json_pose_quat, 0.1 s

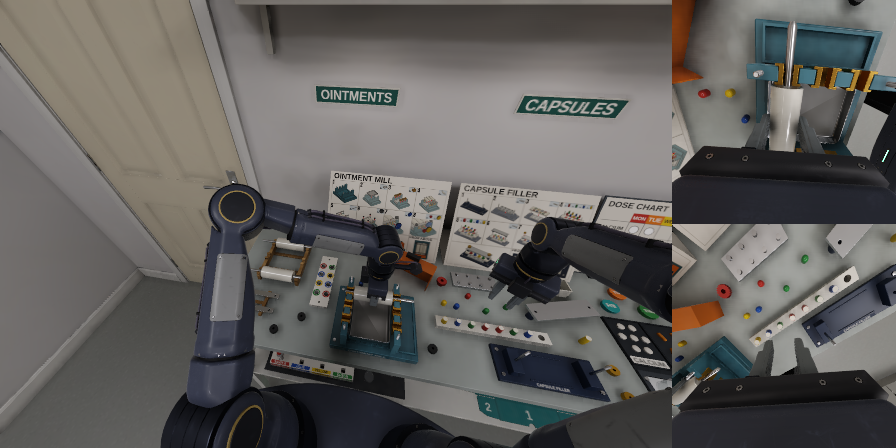R 410 -340 174, 0 0 -100, -50 -87 0, 30. L 413 -32 91, 1 0 -100, -100 0 -1, 39. Base. Camera 54 14 707, 71 13 -69, 18 -98 0
{"right": {"position": [0.410, -0.340, 0.174], "rotation": [0.001, 0.966, -0.258, -0.001], "gripper": 0.030}, "left": {"position": [0.413, -0.032, 0.091], "rotation": [0.002, -0.707, 0.707, -0.001], "gripper": 0.039}, "base": [0.000, 0.000, 0.000]}

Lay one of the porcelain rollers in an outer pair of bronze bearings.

{"right": {"rotation": [0.001, 0.966, -0.258, -0.002]}, "left": {"rotation": [0.003, -0.707, 0.707, -0.001], "gripper": 0.054}}
